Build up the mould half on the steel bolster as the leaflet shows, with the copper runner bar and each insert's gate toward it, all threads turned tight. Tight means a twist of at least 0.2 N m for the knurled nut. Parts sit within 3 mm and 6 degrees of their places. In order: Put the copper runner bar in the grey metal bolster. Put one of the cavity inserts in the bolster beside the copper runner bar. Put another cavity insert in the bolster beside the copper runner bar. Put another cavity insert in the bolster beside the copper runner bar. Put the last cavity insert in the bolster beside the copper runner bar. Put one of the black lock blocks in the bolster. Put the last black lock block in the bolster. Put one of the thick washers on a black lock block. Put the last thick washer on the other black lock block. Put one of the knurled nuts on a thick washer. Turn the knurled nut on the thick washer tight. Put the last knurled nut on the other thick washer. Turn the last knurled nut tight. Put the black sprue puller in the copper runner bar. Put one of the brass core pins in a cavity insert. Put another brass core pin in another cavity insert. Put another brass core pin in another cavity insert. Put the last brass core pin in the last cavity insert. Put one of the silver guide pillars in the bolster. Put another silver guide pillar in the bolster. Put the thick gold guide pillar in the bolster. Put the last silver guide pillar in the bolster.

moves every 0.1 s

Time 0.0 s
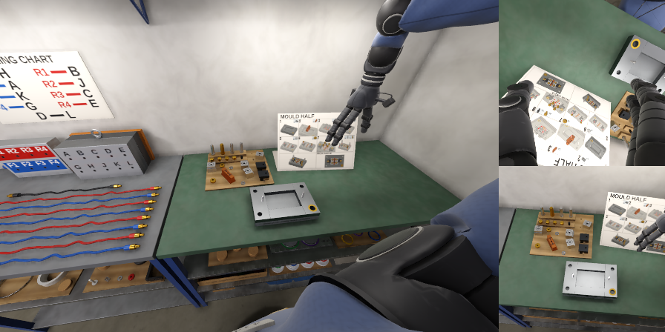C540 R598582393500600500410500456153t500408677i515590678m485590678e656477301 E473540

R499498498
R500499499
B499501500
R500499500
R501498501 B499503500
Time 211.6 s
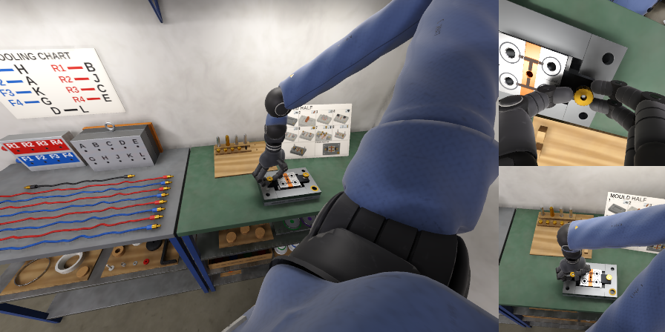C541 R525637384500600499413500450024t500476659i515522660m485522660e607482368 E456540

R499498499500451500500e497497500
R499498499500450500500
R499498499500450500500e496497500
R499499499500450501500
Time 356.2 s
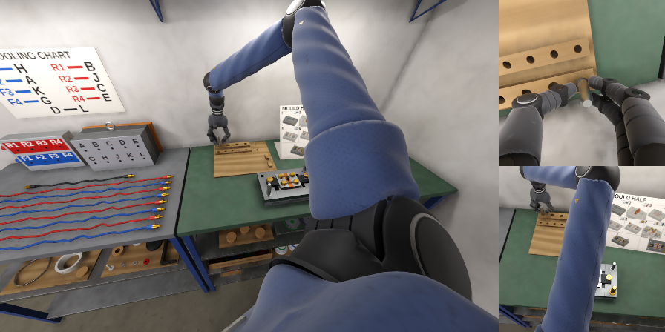C541 R455637471492599508401491512017t500480677i515519678m485519678e540501399 E456540

Rt500505500i500494500m500495500
Rt500505500i500495500m500495500
Rt500502500i500499500m500499500
Rt500506497i500494497m500496498
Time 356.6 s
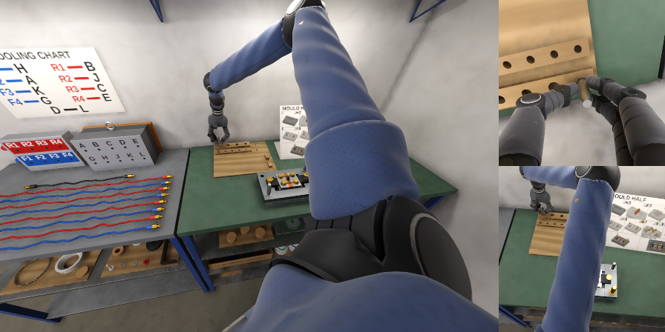C541 R455637471492599508401491512009t500484677i515515679m485514678e540501399 E456540

Rt500512494i500489495m500492496
R500496499
R500490499t500512494i500488495m500492497
R500484499t500516493i500485494m500491496
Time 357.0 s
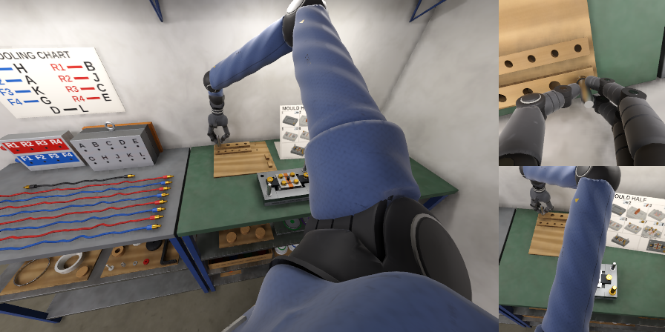C541 R456636471492599508401491512004t500486675i515514678m485511676e540500399 E456540

R500481498m500491496
R500480498t500517492i500483493m500489496
R500480498t500519491i500481492m500488495
R500482499t500521489m500486494
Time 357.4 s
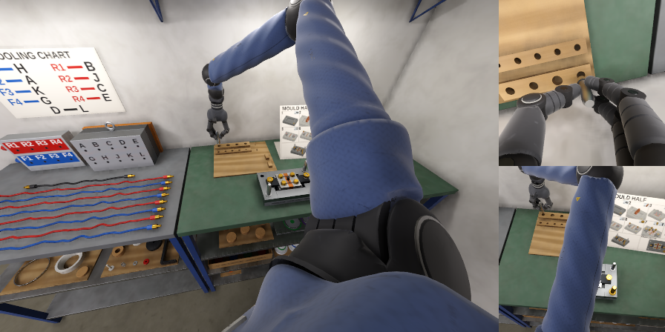C541 R455628471492599508401491512002t500488675i515513677m485510676e541497397 E456540

R500489499i500481492
Rm500486494
Rt500520490i500482492
Rt500519491m500487495
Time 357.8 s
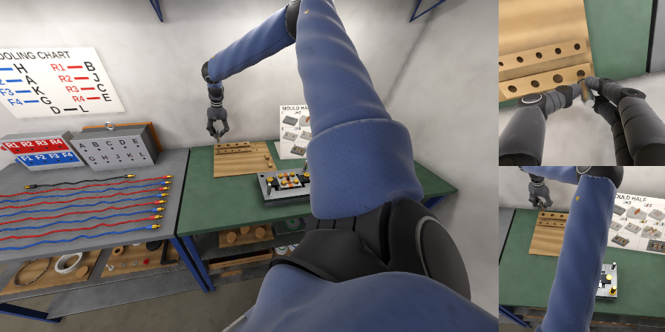C541 R456627472492599508401491512001t500488675i515513678m485510676e541495397 E456540

Rt500518491i500483493m500488495
hold
R499497497t500517491i500484493m500489495
R499497497t500516492
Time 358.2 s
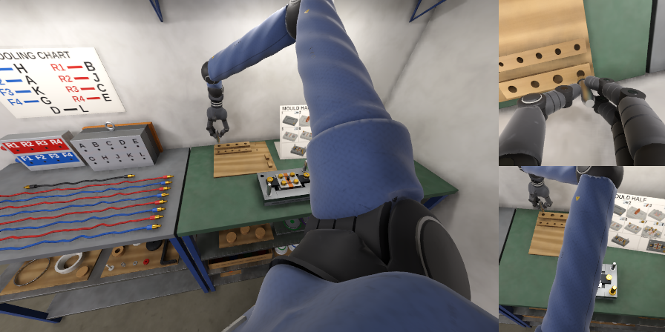C541 R455627471492599508401491512002t500488675i515513678m485510676e541495397 E456540

hold
Ri500485494
hold
R500497498
R503489495
R507480491t500515493m500490496
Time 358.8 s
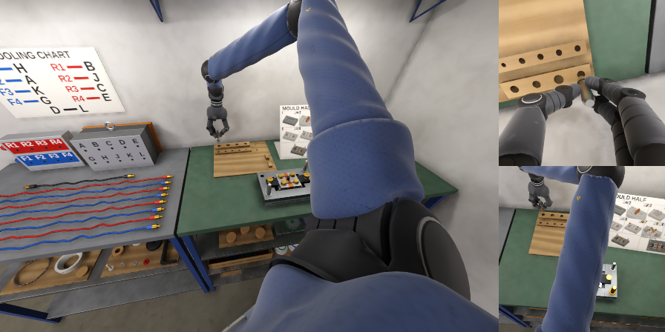C541 R456625470492599508401491512002t500488675i515513678m485510676e542495396 E456540

R517476480
R528479467
R535486459499500500500
R538492456i500486494
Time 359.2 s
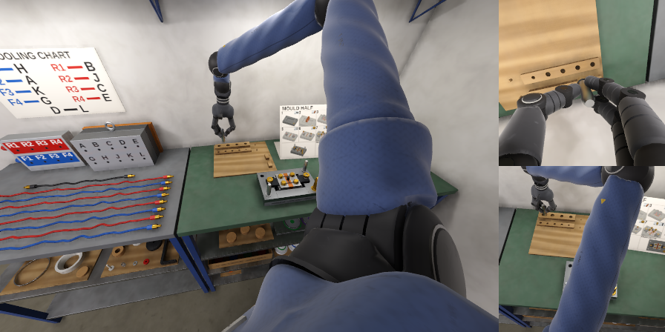C541 R466618459491599508401490512002t500488675i515513678m485510676e557489392 E456540

R538497455499500500500
R537498455499499501500
R538499455
R538499455498500500500
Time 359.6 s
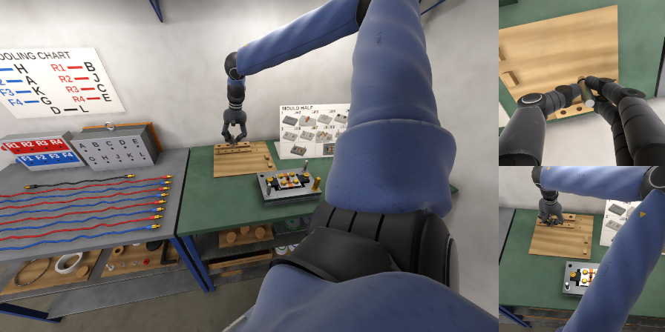C541 R483618438490599508401489511002t500488675i515513678m485510676e580489386 E456540

R538499455e551516488
R538498455
R538499456498499500500
R537498457
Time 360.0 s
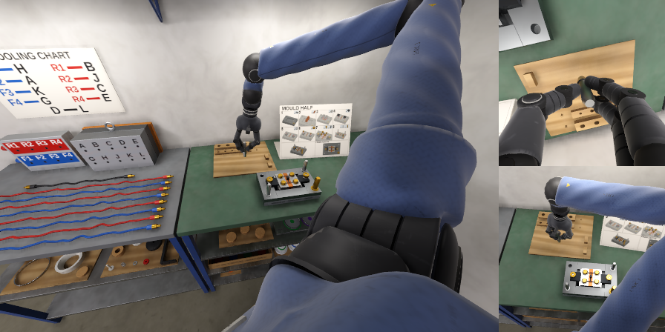C541 R499617420488599507401488511002t500488675i515513678m485510676e603496379 E456540

R534499461
R529499465
R526500468499500499500
R522503473
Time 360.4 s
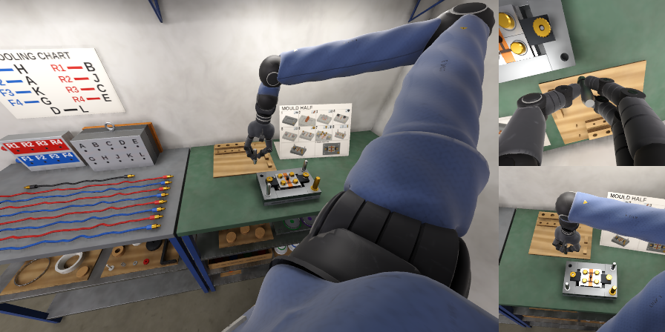C541 R511618407488599506401487510002t500488675i515513678m485510676e621507373 E456540

R519506476
R517508479499500499500
R516509481e518519492
R510514487499500500500e509504493
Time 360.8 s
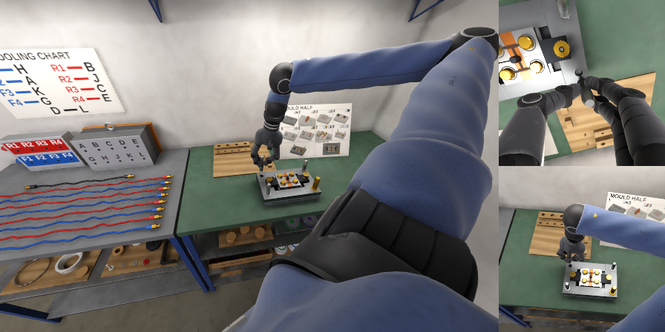C541 R517622399488599505401488511002t500488675i515513678m485510676e630517369 E456540

R504515493e503500497
R501510496
hold
R500498499
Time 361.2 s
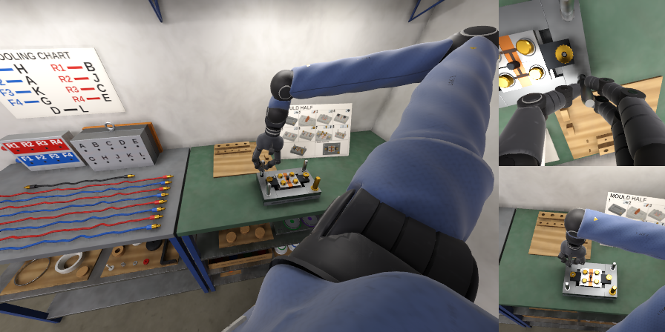C541 R519626398488599505401488511002t500488675i515513678m485510676e631516369 E456540

hold
hold
hold
R499498499
hold
R499498499
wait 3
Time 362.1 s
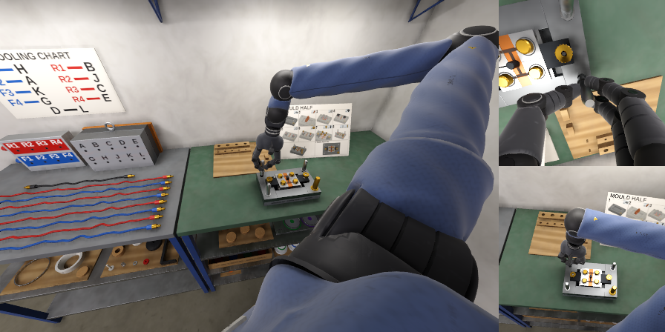C541 R518626398488599505401488511002t500488675i515513678m485510676e630516369 E456540

R499500498
R498503498500499500500
R499504498
R500504499
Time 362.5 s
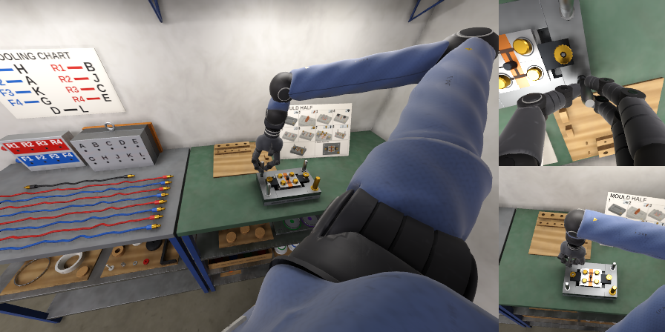C541 R518628398488599504401488510002t500488675i515513678m485510676e630517370 E456540

R500504499500500500500
R499503498
R499501498
hold
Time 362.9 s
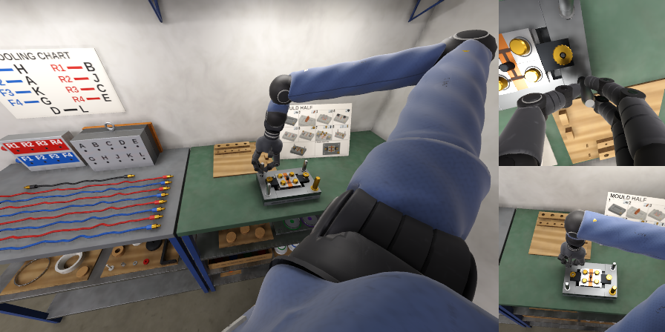C541 R518630398488599504401488510002t500488675i515513678m485510676e630518370 E456540

hold
hold
R500502499
R499505499
R499507499
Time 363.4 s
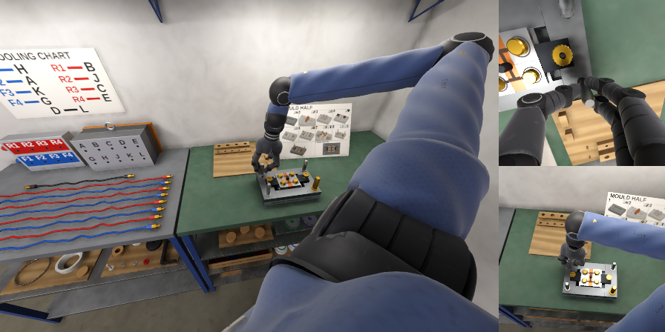C541 R518632398488599504401488510002t500488675i515513678m485510676e630519371 E456540

R500506499
R500503498
hold
hold
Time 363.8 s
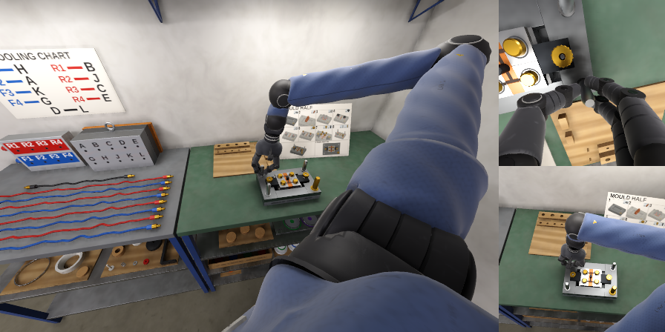C541 R518634398488599504401488510002t500488675i515513678m485510676e630520371 E456540

hold
Rt500513494i500488495m500492497
Rt500504497i500496497m500500499
Rt500494501i500504500m500508502
Rt500490502i500507501m500510502
Rt500489502i500508500m500511502
Rt500493501i500507500m500508501
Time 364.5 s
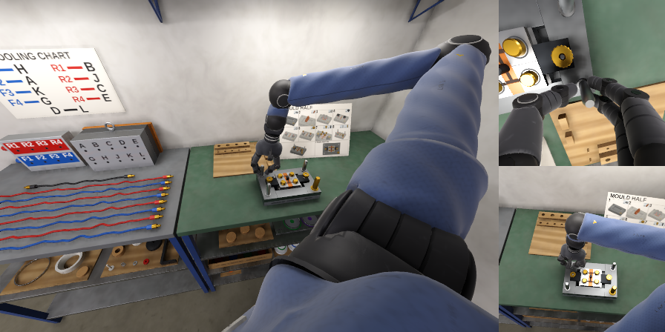C541 R518634398488599504401488510017t500479676i515519678m485519678e630520371 E456540

Rt500498500i500503500m500503500
Ri500500501
Ri500499500m500499500
Rm500499500
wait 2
R500490499
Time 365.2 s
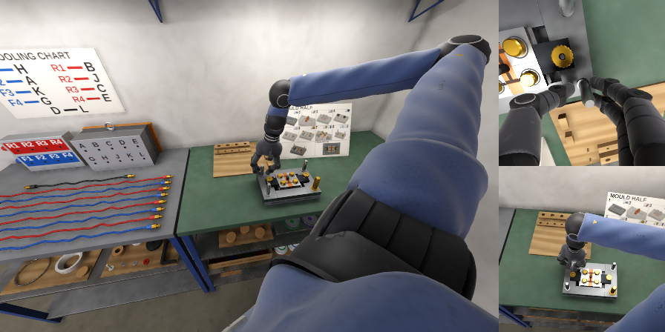C541 R518634398488599504401488510022t500477676i515521678m485521678e630520371 E456540

R500480499
R499473499e501478491
R499469498e495461487
R500464498499500499500e495458485
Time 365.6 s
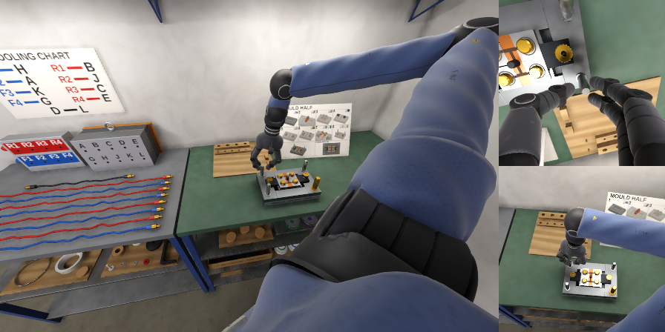C541 R518626398488599505401488510022t500477676i515521678m485521678e629510367 E456540

R502459497499500498500t500495500i500505500m500504500
R509455496499500497500t500487500i500513500m500513500
R517455493498500496500t500479500i500521500m500521500e506472476
R526462490498500496500t500480500i500520500m500521500e507461465
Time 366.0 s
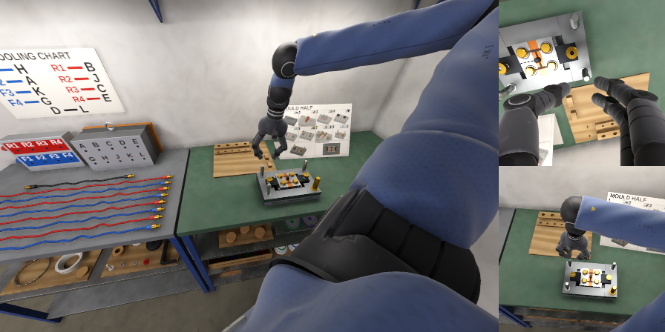C541 R522606396492600503401492510043t500466677i515532678m485532678e629495359 E456540

R533471487498500496500i500514500m500514500e510464461
R539479484498500496500e517479463
R542488483498500496500e521492466
R538496485498500496500e514488470
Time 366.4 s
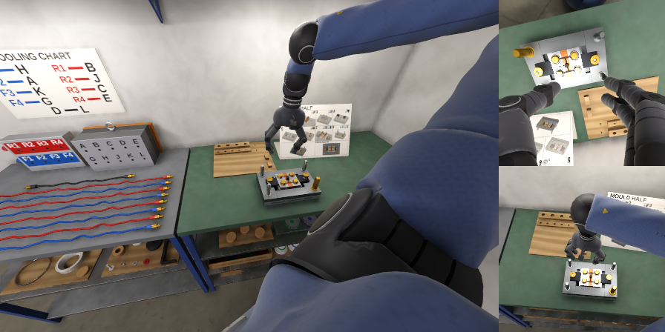C541 R538597391497600501401497510069t500453677i515545678m485545678e636485343 E456540

R527502489e501480475
R514502493e496481483
R504500496500500498500e497492494
R500499498500500499500e499500501
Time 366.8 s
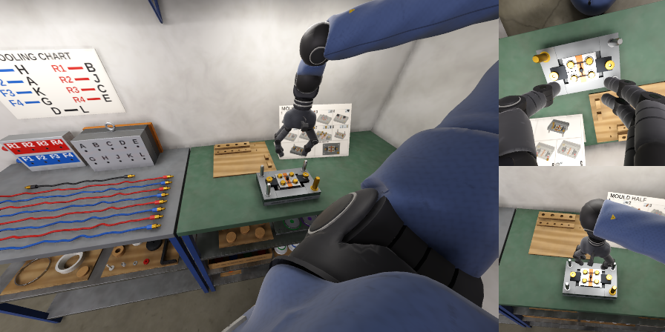C541 R545598388500600500401500510070t500453677i515545678m485545678e635478335 E456540

hold
R501499499
hold
hold
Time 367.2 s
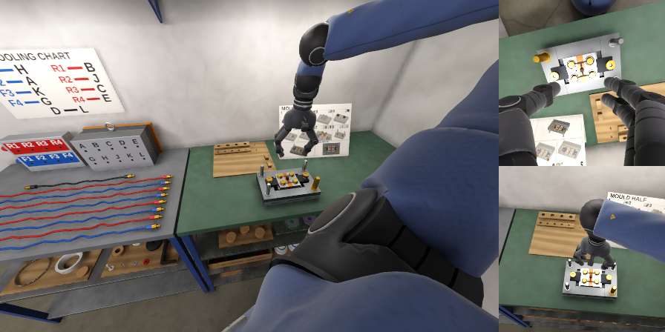C541 R545598388500600500401500510070t500453677i515545678m485545678e635478335 E456540

hold
hold
hold
hold
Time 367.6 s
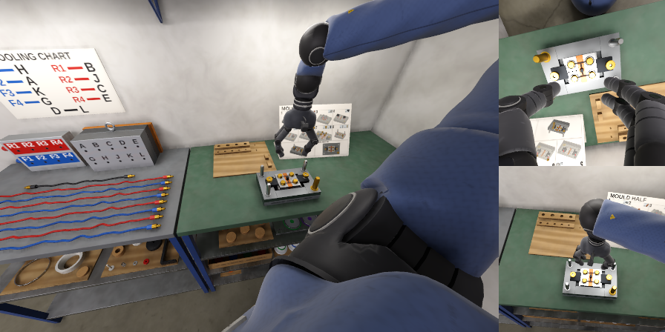C541 R545598388500600500401500510070t500453677i515545678m485545678e635478335 E456540

hold
hold
hold
hold
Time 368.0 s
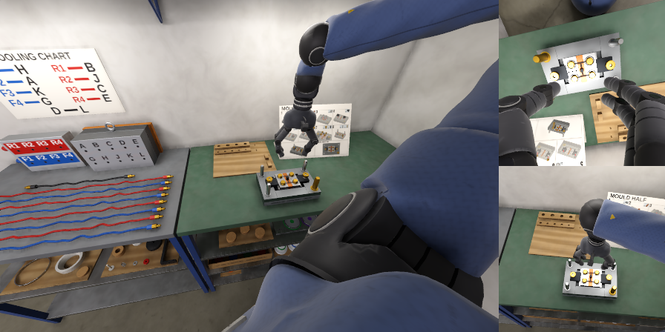C541 R545598388500600500401500510070t500453677i515545678m485545678e635478335 E456540

done
